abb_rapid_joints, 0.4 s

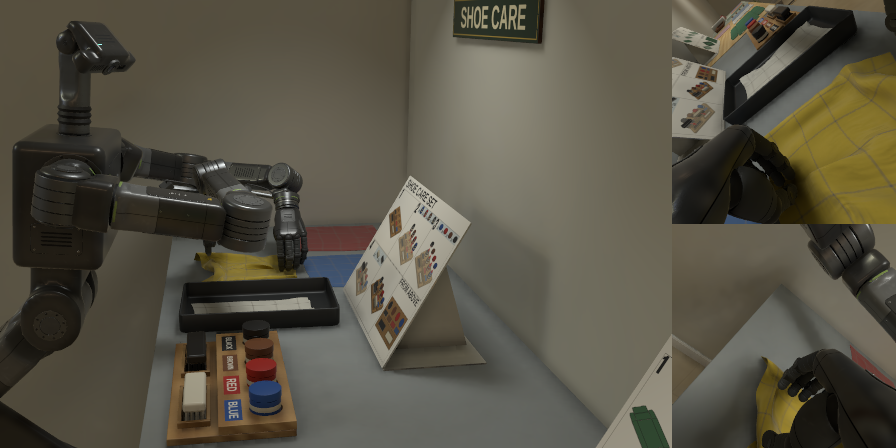R joints 84 0 -86 107 69 -60 18, 280 204 69, 0 3 -100, -1 100 3, 48, tips 15 15 124, 21 79 126, 4 78 125, -13 79 122, -28 81 110. L joints 68 53 -66 96 105 -69 -57, 461 194 15, 0 -2 -100, 0 100 -2, 4, tips 16 -40 123, 21 -58 125, 4 -59 125, -12 -56 122, -28 -57 109. Torso joints 237. Base. Camera 328 -1640 602, 14 96 -25, 99 -14 0
T_ROB_R: MoveAbsJ [83.7,-0.2,-86.2,106.7,68.7,-59.5,17.9], vmax, fine, tool0;
T_ROB_R: g_MoveTo 48.0;
T_ROB_R: Set_thumb [14.7,15.4,124.4];
T_ROB_R: Set_index [21.2,78.5,125.7];
T_ROB_R: Set_middle [3.7,78.3,125.1];
T_ROB_R: Set_ring [-12.6,78.6,122.0];
T_ROB_R: Set_little [-27.9,80.9,109.5];
T_ROB_L: MoveAbsJ [67.6,53.4,-66.4,95.6,105.2,-69.2,-56.7], vmax, fine, tool0;
T_ROB_L: g_MoveTo 4.0;
T_ROB_L: Set_thumb [15.6,-39.6,122.8];
T_ROB_L: Set_index [20.9,-58.3,125.1];
T_ROB_L: Set_middle [4.3,-58.9,124.7];
T_ROB_L: Set_ring [-12.5,-55.6,121.8];
T_ROB_L: Set_little [-27.9,-57.4,109.0];
Set_torso [236.8];
Set_base [0.0,0.0,0.0];

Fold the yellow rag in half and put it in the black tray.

T_ROB_R: MoveAbsJ [83.8,-0.1,-86.2,106.8,68.7,-59.5,18.0], vmax, fine, tool0;
T_ROB_R: g_MoveTo 47.9;
T_ROB_R: Set_thumb [14.8,15.7,124.4];
T_ROB_R: Set_index [21.0,78.0,125.7];
T_ROB_R: Set_middle [3.8,77.8,125.2];
T_ROB_R: Set_ring [-12.6,78.5,122.0];
T_ROB_R: Set_little [-27.9,80.8,109.4];
T_ROB_L: MoveAbsJ [67.6,53.4,-66.4,95.6,105.2,-69.3,-56.6], vmax, fine, tool0;
T_ROB_L: g_MoveTo 0.0;
T_ROB_L: Set_thumb [18.5,-62.2,112.4];
T_ROB_L: Set_index [19.9,-44.7,119.6];
T_ROB_L: Set_middle [4.3,-51.2,122.2];
T_ROB_L: Set_ring [-12.5,-54.3,121.8];
T_ROB_L: Set_little [-27.9,-56.1,109.0];
